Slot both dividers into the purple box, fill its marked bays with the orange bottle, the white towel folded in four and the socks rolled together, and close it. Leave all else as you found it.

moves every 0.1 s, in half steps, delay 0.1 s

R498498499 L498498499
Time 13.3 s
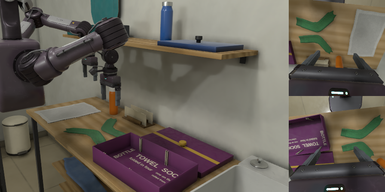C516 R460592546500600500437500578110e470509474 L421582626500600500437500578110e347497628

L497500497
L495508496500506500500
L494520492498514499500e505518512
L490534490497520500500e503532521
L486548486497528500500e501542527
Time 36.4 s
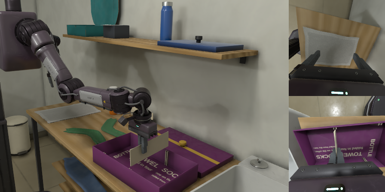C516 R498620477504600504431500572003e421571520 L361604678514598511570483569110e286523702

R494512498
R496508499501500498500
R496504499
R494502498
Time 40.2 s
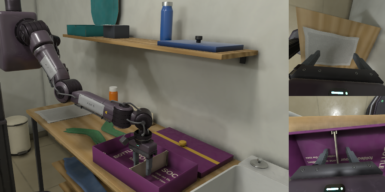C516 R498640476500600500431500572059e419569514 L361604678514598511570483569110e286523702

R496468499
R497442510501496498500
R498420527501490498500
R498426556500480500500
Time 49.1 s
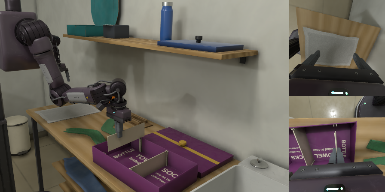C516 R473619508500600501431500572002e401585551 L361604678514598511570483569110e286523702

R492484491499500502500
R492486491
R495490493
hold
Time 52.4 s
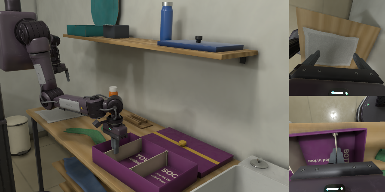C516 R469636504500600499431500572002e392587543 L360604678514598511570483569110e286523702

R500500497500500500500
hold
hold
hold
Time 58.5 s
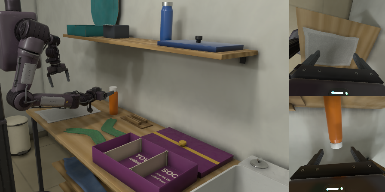C516 R443606648552500586414501552090e360585532 L360604678514598511570483569110e286523702

hold
R510498513
R521498531502500501500
R533498545
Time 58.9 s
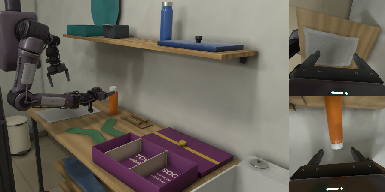C516 R444606649552500586414501552090e361585533 L360604678514598511570482569110e286523702

R539498553e534510559
R533498548e531508554
R523498535
R511498515
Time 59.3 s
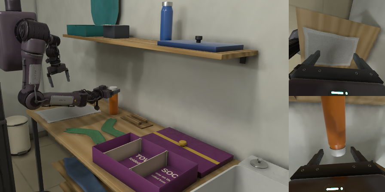C516 R451606661552500586414500552090e368588544 L361604678514598511570483569110e286523702

hold
hold
R500498497
R500498497500500500460
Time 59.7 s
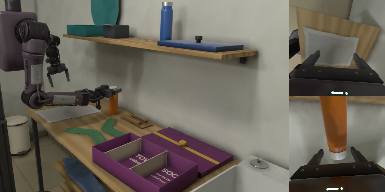C516 R453606663552500586414500552090e370588546 L360604678514598511570482569110e286523702

R498498499500500500460
R500498497500500500460
R500498497
hold
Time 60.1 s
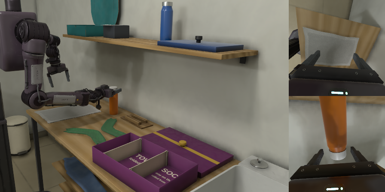C516 R453606663552500586414500552090e370588546 L361604678514598511570483569110e286523702

R500498497500500500460
R500498497500500500460
R500498497500500500460
R498496496500500500490
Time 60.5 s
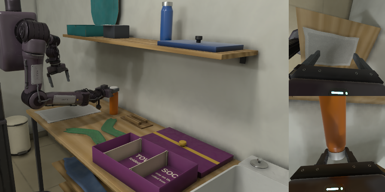C516 R453606663552500586414500552052e370588546 L360604678514598511570483569110e286523702

R496480489500502500490
R495462478499502502490
R504460449491502508500
R515468416482504516500
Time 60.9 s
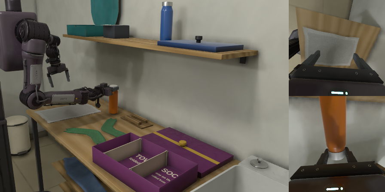C516 R452602661552502585415500552051e367588544 L361604678514598511570483569110e286523702

R525486391474506522500
R532500379468508526500
R535508376464508528500
R533508375464508528500e517492452
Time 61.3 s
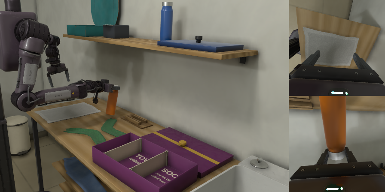C516 R457599639554526580417497556051e364586531 L360604678514598511570483569110e286523702

R530508372467508527500e526492456
R527506370468508526500e539496459
R526506368468508526500e552496465
R523506369470508524500e568494468
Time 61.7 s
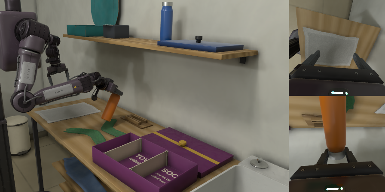C516 R463600612550555567422496562051e369584521 L361604678514598511570483569110e286523702

R520506366470508524500e585484451
R515508365471508523500e599452408
R514506367471506523500e602414374
R511504367472506524500e589388374
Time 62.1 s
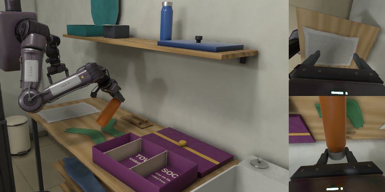C516 R467601583542576549426497568051e384579507 L361604678514598511570483569110e286523702

R509502373475506524500e568384395
R508500390479506519500e548394423
R505500419483504514500e534418450
R502498447487502510500e521444471
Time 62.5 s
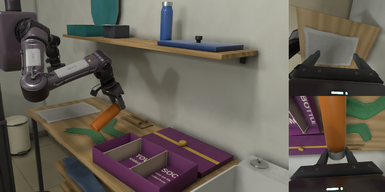C516 R470602556530590532430498571051e398556484 L361604678514598511570483569110e286523702

R500498474e513470487
R499498492
hold
hold
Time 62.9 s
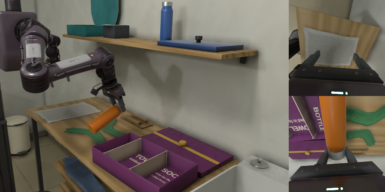C516 R471602549527593526430500572051e401548480 L361604678514598511570483569110e286523702

hold
hold
R497498500
R494498501
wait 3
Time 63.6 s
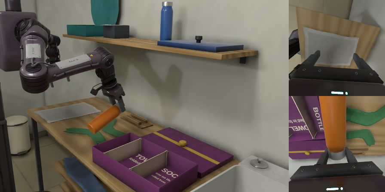C516 R470602549527593527430500572051e400549480 L361604678514598511570483569110e286523702

R513500485e508482494
R530500467e511466486
R547502446e516456484
R560506433497500500500e522460489
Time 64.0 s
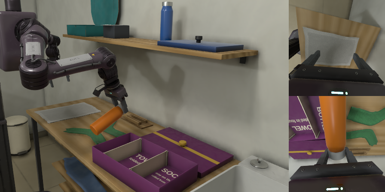C516 R475602545526593527430499572051e401545479 L361604678514598511570483569110e286523702

R553530442493500505500e536468501
R535556464490502510500e548472508
R517572483487502513500e551478514
R502576494487500513500e553482520
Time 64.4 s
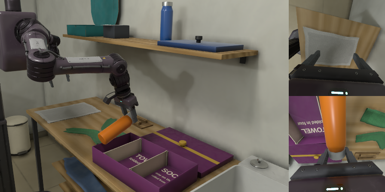C516 R485612534522595522431500572051e408538478 L361604678514598511570483569110e286523702

R496574499487500513500
R494570498487500513500e552484528
R495558496491500508500
R494548498495500503500
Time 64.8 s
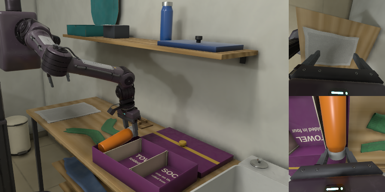C516 R486628534513598513431500572051e419534483 L361604678514598511570483569110e286522702

R493540499
R494530501499500502500
R496516499
hold
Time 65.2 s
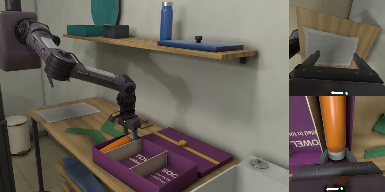C516 R485637533511599511431500572051e421538486 L361604678514598511570482569110e286522702

hold
hold
R497498500500500500510
R497498500500500500504
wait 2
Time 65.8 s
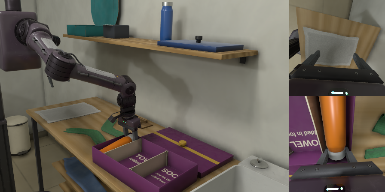C516 R485637533511599511431500572051e422539487 L361604678514598511570483569110e286522702

hold
hold
hold
hold
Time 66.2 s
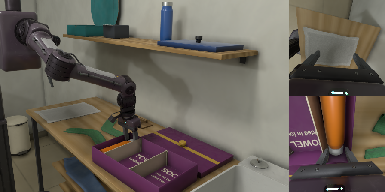C516 R485637533511599511431500572054e422539487 L361604678514598511570483569110e286522702

R496498499500500500492 L497500500500500500460
L497498500500500500460
L497498500500500500460
hold
